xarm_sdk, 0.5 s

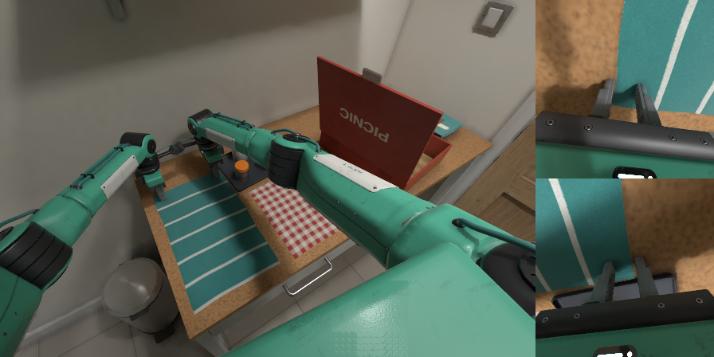R 780 -110 13, -4 0 -100, 99 12 -4, 28. L 754 82 13, -3 0 -100, -99 -11 3, 29. Base. Head -24 48. Camera 128 -32 681, 61 -27 -75, -41 -91 0
right.set_servo_cartesian([780.0, -109.8, 12.9, -178.0, -0.1, 96.8])
right.set_gripper_position(218)
left.set_servo_cartesian([753.7, 81.5, 12.8, 178.2, 0.3, -83.4])
left.set_gripper_position(226)
base.move(0.0, 0.0, 0.0)
head.move(-23.9, 48.1)

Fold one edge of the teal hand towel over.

right.set_servo_cartesian([769.0, -111.2, 8.4, -175.9, -0.2, 96.9])
right.set_gripper_position(65)
left.set_servo_cartesian([741.6, 80.8, 8.6, 175.2, 0.3, -83.4])
left.set_gripper_position(67)
base.move(-0.2, -0.1, 0.0)
head.move(-23.9, 48.2)
